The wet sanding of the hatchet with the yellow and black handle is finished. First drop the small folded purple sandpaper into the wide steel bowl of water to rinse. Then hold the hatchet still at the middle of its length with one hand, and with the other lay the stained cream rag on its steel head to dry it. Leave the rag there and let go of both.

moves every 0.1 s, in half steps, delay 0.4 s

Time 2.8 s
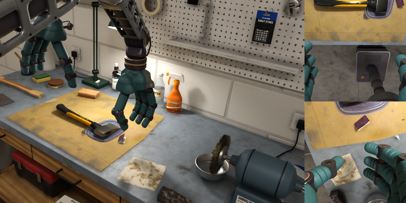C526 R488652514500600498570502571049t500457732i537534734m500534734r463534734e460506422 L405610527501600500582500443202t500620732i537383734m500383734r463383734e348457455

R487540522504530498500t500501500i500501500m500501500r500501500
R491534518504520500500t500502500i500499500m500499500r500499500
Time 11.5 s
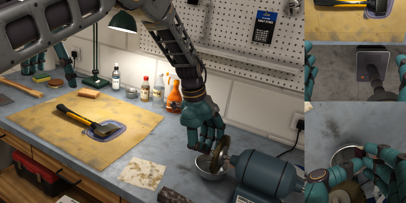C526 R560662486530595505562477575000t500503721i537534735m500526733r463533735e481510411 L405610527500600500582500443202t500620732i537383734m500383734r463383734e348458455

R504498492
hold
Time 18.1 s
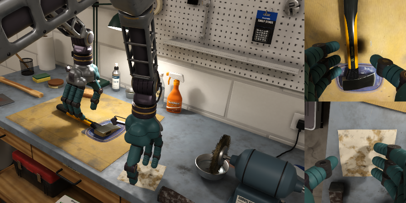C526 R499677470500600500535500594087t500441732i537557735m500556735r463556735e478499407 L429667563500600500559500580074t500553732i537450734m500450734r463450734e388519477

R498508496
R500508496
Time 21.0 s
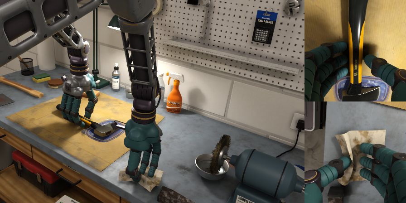C526 R499682469500600500537500593014t500479729i537520733m500521733r463522733e478502409 L425679563500600500557500582041t500538731i537468734m500468734r463468734e389527478

Rt500501501i500503502m500492498r500503502 Lt500501500i500500501m500499500r500499500
Rt500497503i500505503m500494499r500505503 Lt500497499i500501499m500501499r500501499
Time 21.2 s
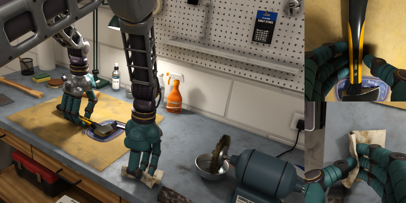C526 R499682469500600500537500593000t500491725i537511730m500517732r463512730e478502409 L425679563500600500557500582036t500535731i537471734m500471734r463471734e389527478

Rt500495503m500495499 Lt500492497i500503498m500504498r500504498
Rt500494503i500504502m500496499r500504502 Lt500488496i500506497m500507498r500507498
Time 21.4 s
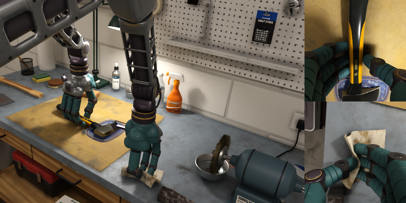C526 R499682469500600500537500593000t500492725i537508730m500519733r463509729e478502409 L424679563500600500557500582032t500533731i537474734m500474734r463474734e389527478

Rt500495503m500497500
Rt500499501i500501501m500497500r500501501
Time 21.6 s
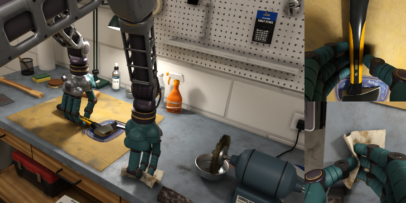C526 R499682469500600500537500593000t500491726i537508730m500518734r463510730e478502409 L424679563500600500557500582030t500533732i537475735m500474735r463474735e389527478

Rt500509497i500495499m500494498r500495499
Rt500520491i500489496m500489496r500489496
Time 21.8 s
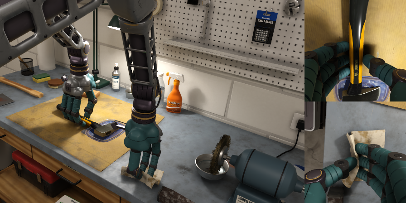C526 R499682470500600500537500593000t500490727i537511732m500517734r463513732e478502409 L425679563500600500557500582031t500533732i537474735m500474734r463474734e389527478

Rt500522489i500488495m500487494r500488495
Ri500491496m500485494
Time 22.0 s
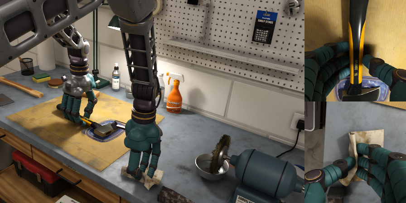C526 R499682470500600500537500593001t500487729i537513733m500515733r463514733e478502409 L425679563500600500557500582029t500532731i537475734m500475734r463475734e389527478

Rt500520490m500483494r500495499
R498496498i500498500
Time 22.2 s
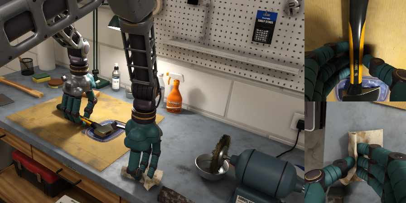C526 R499682470500600500537500593000t500486729i537513733m500514734r463514733e478502409 L424679563500600500557500582028t500532731i537475734m500475734r463475734e389527478

R498488498
R500476500i500499500
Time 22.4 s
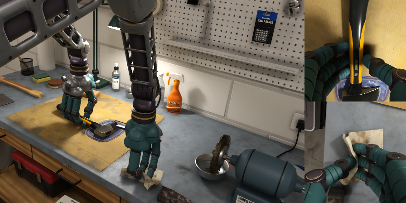C526 R499682469500600500537500593000t500488729i537507731m500516734r463508731e478502409 L424679563500600500557500582028t500532731i537475734m500475734r463475734e389527478

R498458502t500517491i500498500m500479493r500499500
R494440506
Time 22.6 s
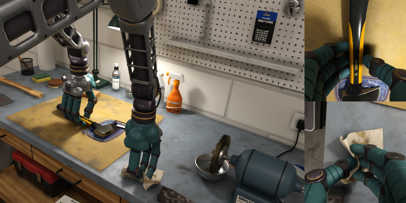C526 R499682469500600500537500593000t500491728i537501729m500518734r463503729e478502409 L424679563500600500557500582028t500532731i537475734m500475734r463475734e389527478

R492422514r500499500
R489414520t500517492i500499500m500478492r500498500
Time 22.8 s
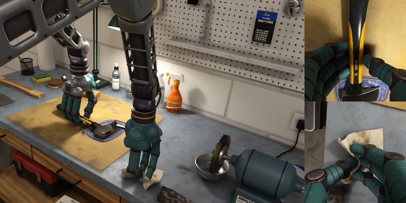C526 R498681469500600500537500593000t500492727i537500729m500519735r463502729e478501409 L425679563500600500557500582028t500532731i537475734m500475734r463475734e389527478

R483416529
R481426533i500499500m500477492
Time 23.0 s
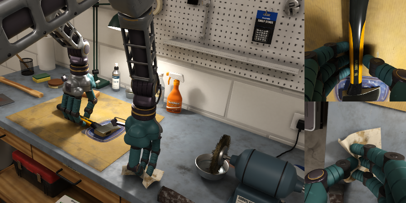C526 R499678470500600500537500593000t500493727i537500729m500519735r463502729e477498407 L425679563500600500557500582028t500532731i537475734m500475734r463475734e389527478

R481442533t500517491i500498499
R485460526m500476491r500499499
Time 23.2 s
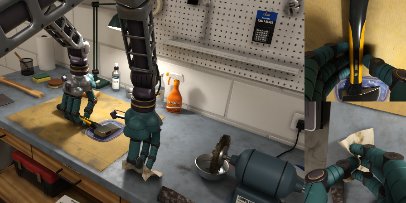C526 R498669471500600501537499593000t500494727i537499729m500520736r463501729e476493405 L425679563500600500557500582028t500532731i537475734m500475734r463475734e389527478

R492480512t500517491m500475491
R498492502i500499500
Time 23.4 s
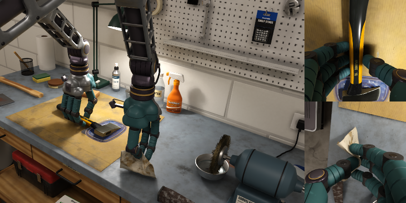C526 R496660475500600501537499593000t500495727i537498729m500520736r463500729e473488404 L425679563500600500557500582028t500532731i537475734m500475734r463475734e389527478

hold
Rt500517491
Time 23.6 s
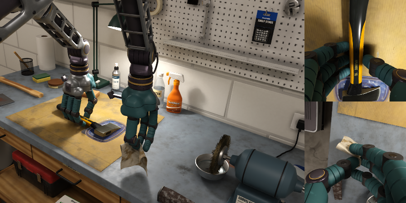C526 R494653478500600501537499593000t500495727i537498729m500520737r463499729e471485403 L425679563500600500557500582028t500532731i537475734m500475734r463475734e389527478

hold
Rr500499500
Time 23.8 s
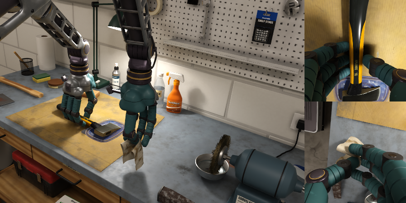C526 R493651480500600500537500593000t500495727i537497728m500520737r463499728e470485404 L425679563500600500557500582028t500532731i537475734m500475734r463475734e389527478

hold
hold
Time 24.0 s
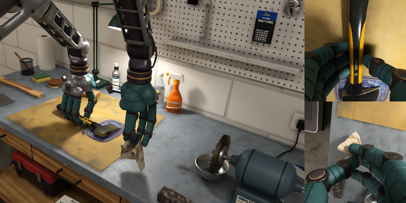C526 R493651480500600500537500593000t500495727i537497728m500521737r463499728e470485404 L425679563500600500557500582028t500532731i537475734m500475734r463475734e389527478

hold
hold
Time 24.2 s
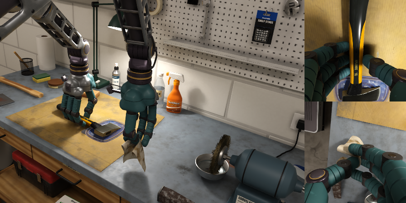C526 R493651480500600500537500593000t500495727i537496728m500521737r463499728e470485404 L425679563500600500557500582028t500532731i537475734m500475734r463475734e389527478

hold
hold
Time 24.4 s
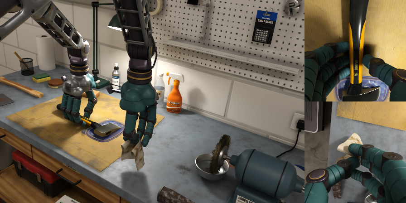C526 R493651480500600500537500593000t500495728i537496728m500521737r463498728e470485404 L425679563500600500557500582028t500532731i537475734m500475734r463475734e389527478

hold
hold
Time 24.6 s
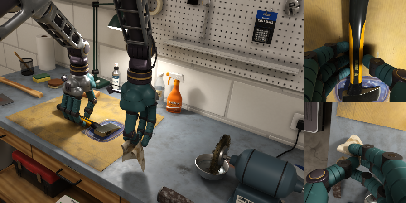C526 R493651480500600500537500593000t500495728i537496728m500521737r463498728e470485404 L425679563500600500557500582028t500532731i537475734m500475734r463475734e389527478

hold
hold
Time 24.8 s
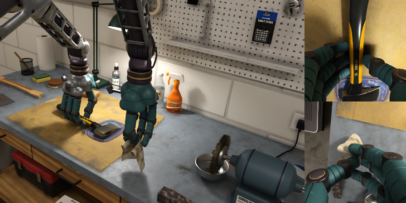C526 R493651480500600500537500593000t500495728i537496728m500521737r463498728e470485404 L425679563500600500557500582028t500532731i537475734m500475734r463475734e389527478

hold
hold
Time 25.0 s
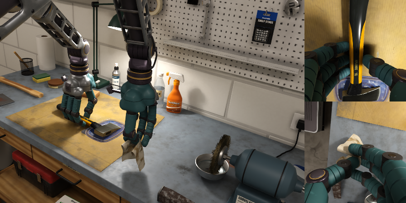C526 R493651480500600500537500593000t500495728i537496728m500521737r463498728e470485404 L425679563500600500557500582028t500532731i537475734m500475734r463475734e389527478

hold
hold
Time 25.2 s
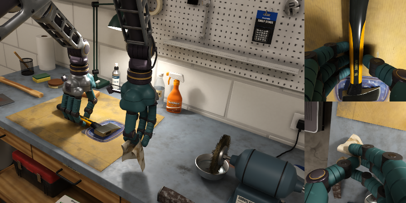C526 R493651480500600500537500593000t500495728i537496728m500521737r463498728e470485404 L425679563500600500557500582028t500532731i537475734m500475734r463475734e389527478

hold
hold
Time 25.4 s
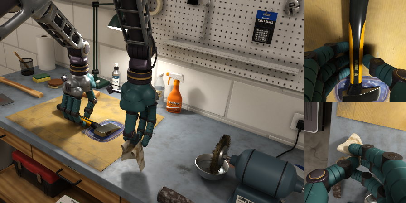C526 R493651480500600500537500593000t500495728i537496728m500521737r463498728e470485404 L425679563500600500557500582028t500532731i537475734m500475734r463475734e389527478

hold
hold
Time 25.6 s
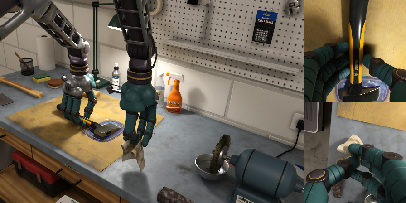C526 R493651480500600500537500593000t500495728i537496728m500521737r463498728e470485404 L425679563500600500557500582028t500532731i537475734m500475734r463475734e389527478

hold
R490494514504490502500
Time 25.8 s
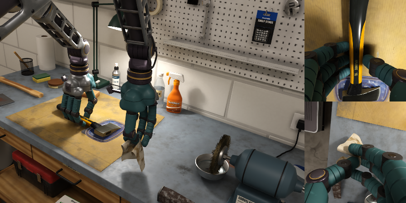C526 R493651480500600500537500593000t500495728i537496728m500521737r463498728e470485404 L425679563500600500557500582028t500532731i537475734m500475734r463475734e389527478

R483492533510480502500
R477490547514474504500
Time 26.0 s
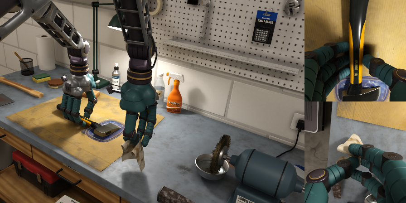C526 R493651480500600500537500593000t500495728i537496728m500521737r463498728e470485404 L425679563500600500557500582028t500532731i537475734m500475734r463475734e389527478

R476488553516470506500
R476488555516470506500
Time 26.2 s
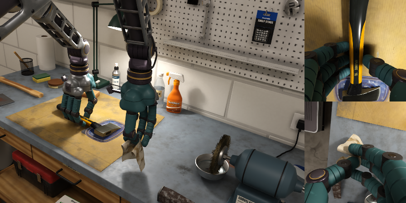C526 R493651480500600500537500593000t500495728i537496728m500521737r463498728e470485404 L425679563500600500557500582028t500532731i537475734m500475734r463475734e389527478

R474488553516470506500i500499500
R474488555518470505500
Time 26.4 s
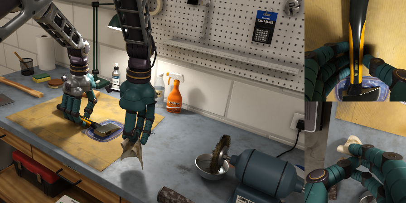C526 R492651483499600502532498595000t500495728i537496728m500521737r463498728e471485403 L425679563500600500557500582028t500532731i537475734m500475734r463475734e389527478

R474486555518468505500t500517491
R474486555518468505500
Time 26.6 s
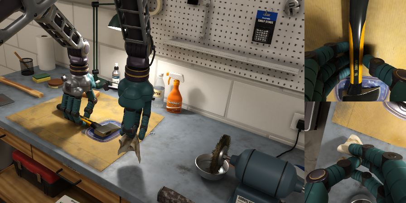C526 R489650489497600507522494597000t500495727i537496728m500521737r463498728e474486403 L424679563500600500557500582028t500532731i537475734m500475734r463475734e389527478

R476488557518470507500t500517491m500474490
R476490557518470507500
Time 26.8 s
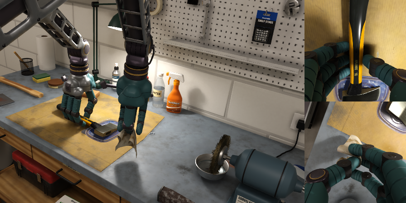C526 R486649497494599512508488599000t500496727i537496728m500521737r463498728e476489402 L425679563500600500557500582028t500532731i537475734m500475734r463475734e389527478

R476490555518470505500
R474490553518470505500
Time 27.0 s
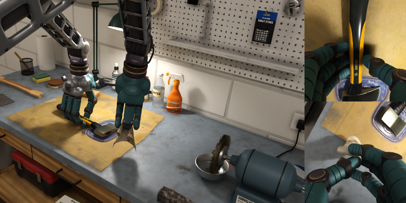C526 R483648503490598517496482598000t500496727i537496728m500521737r463498728e479491402 L425679563500600500557500582028t500532731i537475734m500475734r463475734e389527478

R472490555520470507500
R470494553518470507500
